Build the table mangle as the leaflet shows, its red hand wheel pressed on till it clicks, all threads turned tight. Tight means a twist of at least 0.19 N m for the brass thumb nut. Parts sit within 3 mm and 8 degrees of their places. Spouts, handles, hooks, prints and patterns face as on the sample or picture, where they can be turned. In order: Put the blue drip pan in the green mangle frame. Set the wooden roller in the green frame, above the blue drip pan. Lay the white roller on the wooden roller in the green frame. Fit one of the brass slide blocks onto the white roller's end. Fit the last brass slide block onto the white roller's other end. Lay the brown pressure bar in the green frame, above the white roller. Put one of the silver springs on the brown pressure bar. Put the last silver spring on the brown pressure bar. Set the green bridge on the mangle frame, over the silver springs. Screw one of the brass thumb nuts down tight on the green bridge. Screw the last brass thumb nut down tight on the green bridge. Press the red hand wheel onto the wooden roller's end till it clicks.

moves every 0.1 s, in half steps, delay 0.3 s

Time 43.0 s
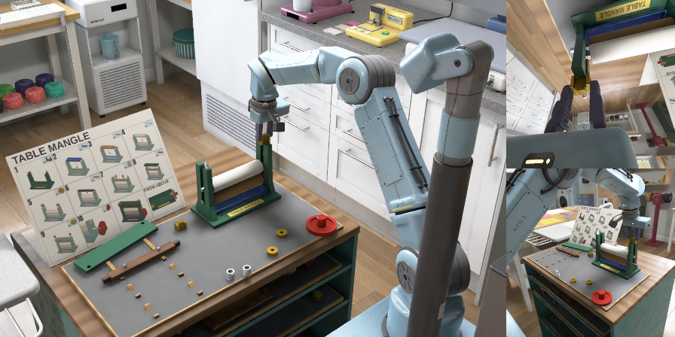C531 R506699622491599511421499439026e560630556

R500542500
R500556500
R500556500
R500544500
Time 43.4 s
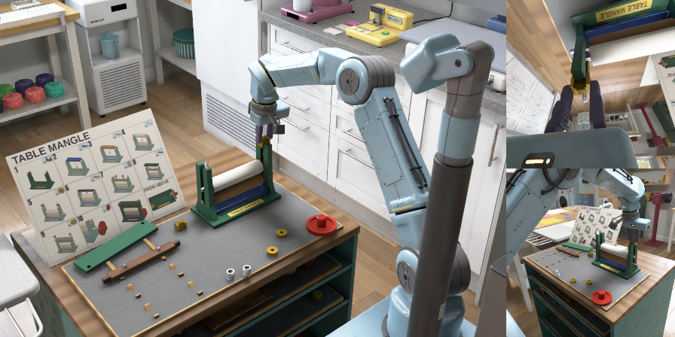C531 R506703622491599511421499439026e560630556

R500528500
R500510498
hold
hold
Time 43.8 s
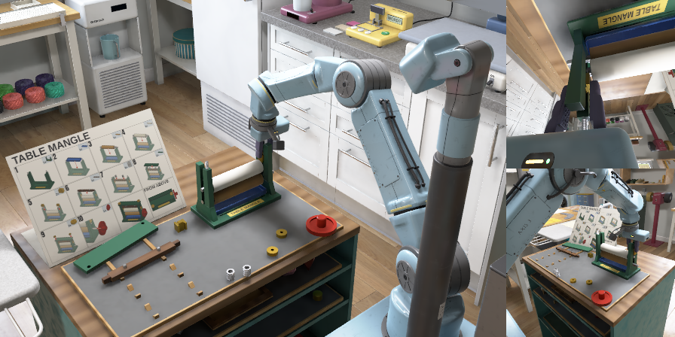C531 R506713623491599511421499439026e559633559

hold
R500502500500500500510
R500502500500500500509
hold
hold
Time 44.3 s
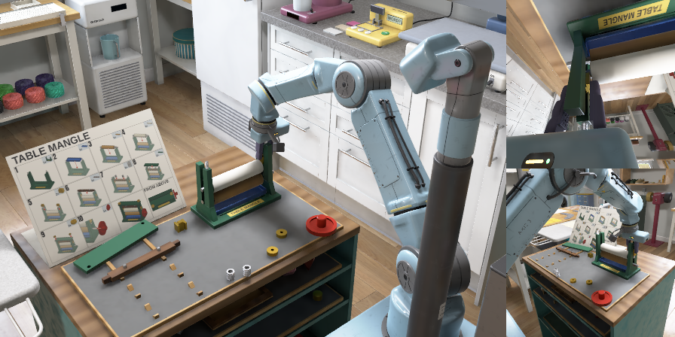C531 R506714622491599511421500439026e559634559

hold
hold
R498490498
R496476499
R496454499
